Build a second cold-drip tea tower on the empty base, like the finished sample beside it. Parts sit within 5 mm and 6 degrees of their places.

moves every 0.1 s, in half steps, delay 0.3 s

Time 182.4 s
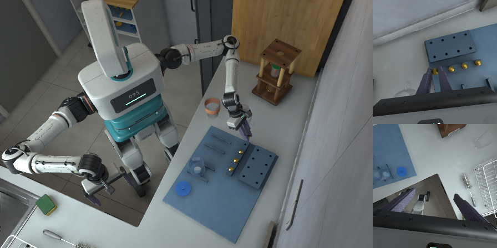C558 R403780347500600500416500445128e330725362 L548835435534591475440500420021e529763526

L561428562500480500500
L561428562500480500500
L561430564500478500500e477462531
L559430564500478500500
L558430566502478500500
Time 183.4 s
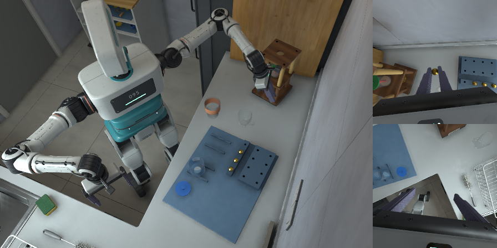C558 R403780347500600500416500445128e330725362 L580798468540591488472500404021e519737543

L555436576502478498500
L555440576500478498500
L556444580500480498500
L554448583502482498500e517518482
L551456587502482498500e520518479
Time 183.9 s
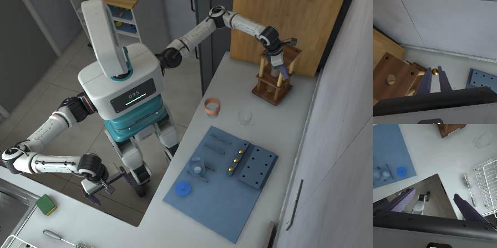C558 R403780347500600500416500445128e330725362 L595780489541591497493500400021e518736544

L549468589500484498500e510498487
L544486592502486500500e499486494
L540498593502488498500e498488498
L529516571502492498500
L519528546500494498500
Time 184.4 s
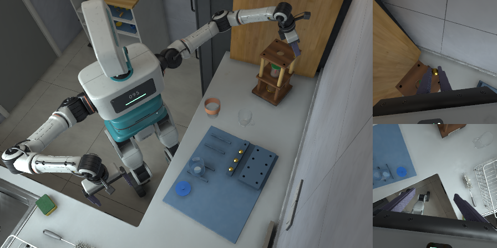C558 R403780347500600500416500445128e330725362 L609767512541591504510499401021e521738540

L509524522
L501510506
hold
hold
hold
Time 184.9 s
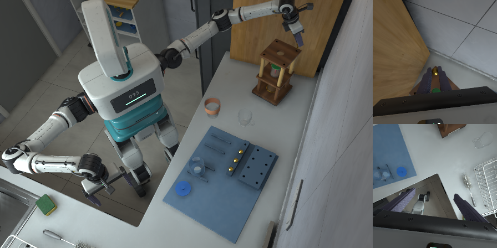C558 R403780347500600500416500445128e330725362 L616771528541591507517499402021e521738541

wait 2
L500508498502500498500
L500518498
L502522498
L500522498
L500524498
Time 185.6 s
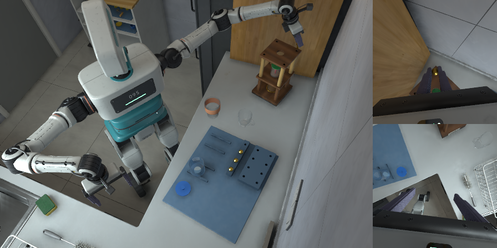C558 R403780347500600500416500445128e330725362 L616772528541591508518500402021e520737542

L500526500
L500524502
L498526502
L500528500
hold
